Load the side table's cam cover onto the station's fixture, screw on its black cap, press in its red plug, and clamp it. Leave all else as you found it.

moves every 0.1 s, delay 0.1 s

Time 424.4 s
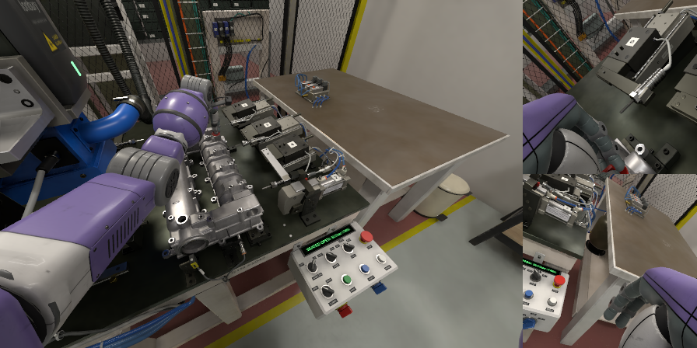C545 R626575248499600502493498600065t516507624i524586625m506587625r490540566e593570180 L451593405501600502517502401000t514458622i523446624m506445624r490457556e442559308 E506545

hold
Lt503490497
hold
L500501501
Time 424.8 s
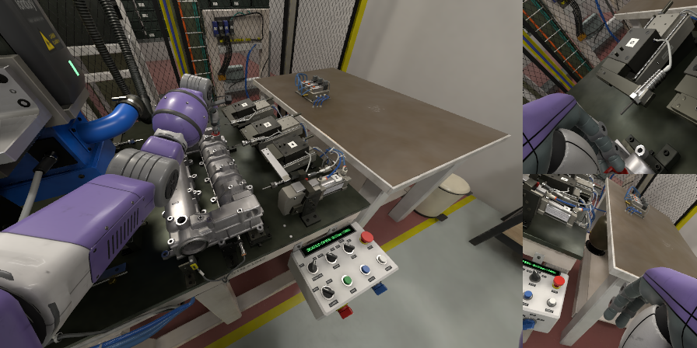C545 R626574248499600502493498600065t516507624i524586625m506587625r490540566e593571180 L451593405501600502517502401000t513460623i523447624m506446624r490457556e442559307 E506545

hold
hold
hold
L500500501t504489497
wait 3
L500501501t503491497i499502500
Lt501496499i500501500m500501500
Lt500501500i500500499m500499500
Lt500501500i500499500
Lt500502500i500498500m500498500
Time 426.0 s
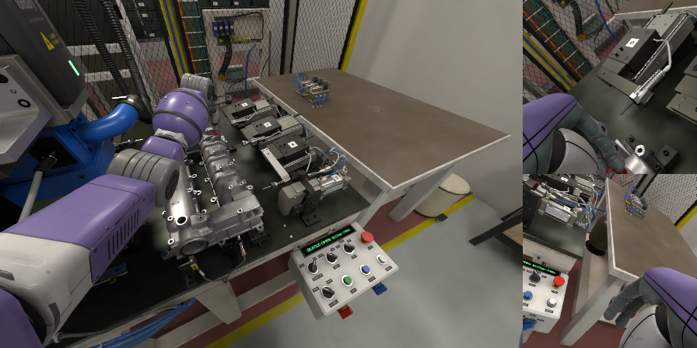C545 R626574248499600502493498600065t516507624i524586625m506587625r490540566e593571180 L451592405501600502517502401000t513460624i523446624m506445625r490457556e442559307 E506545

R500500500 Lt500502500i500497500m500497500
Lt501505500i500495500m500495500
Lt501509501i500493501m500493501r500502505
Lt502511501i500494501r500501505
